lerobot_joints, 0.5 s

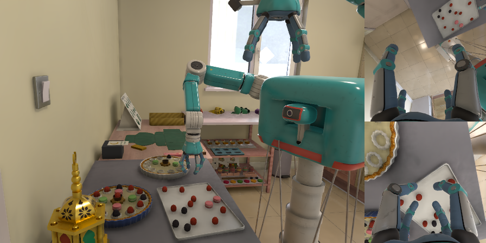R joints 96 57 -116 108 93 -51 -20, 425 -250 847, 0 0 -100, 7 100 0, 47, tips 0 -30 123, 30 0 123, 0 30 123, -30 0 123. L joints 124 43 -87 44 -63 115 -59, 523 220 1296, 0 0 -100, 0 -100 0, 126, tips 0 73 123, 73 0 123, 0 -73 123, -73 0 123. Torso joints 445. Base. Camera 952 605 1272, -47 -85 -21, -88 48 2
{"right_j1.pos": 95.8, "right_j2.pos": 56.5, "right_j3.pos": -116.4, "right_j4.pos": 108.5, "right_j5.pos": 93.2, "right_j6.pos": -50.8, "right_j7.pos": -20.5, "right_grip.pos": 37, "right_thumb_x.pos": 0.0, "right_thumb_y.pos": -29.8, "right_thumb_z.pos": 123.4, "right_index_x.pos": 30.0, "right_index_y.pos": 0.0, "right_index_z.pos": 122.8, "right_middle_x.pos": 0.0, "right_middle_y.pos": 30.4, "right_middle_z.pos": 123.4, "right_ring_x.pos": -29.9, "right_ring_y.pos": 0.0, "right_ring_z.pos": 123.5, "left_j1.pos": 124.0, "left_j2.pos": 43.0, "left_j3.pos": -87.2, "left_j4.pos": 44.2, "left_j5.pos": -62.8, "left_j6.pos": 114.9, "left_j7.pos": -59.1, "left_grip.pos": 100, "left_thumb_x.pos": 0.0, "left_thumb_y.pos": 72.7, "left_thumb_z.pos": 123.1, "left_index_x.pos": 72.8, "left_index_y.pos": 0.0, "left_index_z.pos": 123.1, "left_middle_x.pos": 0.0, "left_middle_y.pos": -72.8, "left_middle_z.pos": 123.1, "left_ring_x.pos": -72.8, "left_ring_y.pos": 0.0, "left_ring_z.pos": 123.1, "t1.pos": 444.9, "forward.pos": 0.0, "left.pos": 0.0, "turn_left.pos": 0.0}

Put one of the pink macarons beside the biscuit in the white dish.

{"right_j1.pos": 96.9, "right_j2.pos": 37.6, "right_j3.pos": -111.2, "right_j4.pos": 98.6, "right_j5.pos": 96.7, "right_j6.pos": -53.4, "right_j7.pos": -5.3, "right_grip.pos": 37, "right_thumb_x.pos": 0.0, "right_thumb_y.pos": -29.7, "right_thumb_z.pos": 123.3, "right_index_x.pos": 30.1, "right_index_y.pos": 0.0, "right_index_z.pos": 122.7, "right_middle_x.pos": 0.0, "right_middle_y.pos": 30.5, "right_middle_z.pos": 123.4, "right_ring_x.pos": -30.1, "right_ring_y.pos": 0.0, "right_ring_z.pos": 123.4, "left_j1.pos": 124.2, "left_j2.pos": 42.7, "left_j3.pos": -87.3, "left_j4.pos": 43.5, "left_j5.pos": -62.8, "left_j6.pos": 115.2, "left_j7.pos": -59.4, "left_grip.pos": 100, "left_thumb_x.pos": 0.0, "left_thumb_y.pos": 72.7, "left_thumb_z.pos": 123.1, "left_index_x.pos": 72.8, "left_index_y.pos": 0.0, "left_index_z.pos": 123.1, "left_middle_x.pos": 0.0, "left_middle_y.pos": -72.8, "left_middle_z.pos": 123.1, "left_ring_x.pos": -72.8, "left_ring_y.pos": 0.0, "left_ring_z.pos": 123.1, "t1.pos": 443.1, "forward.pos": 0.0, "left.pos": 0.0, "turn_left.pos": 0.0}
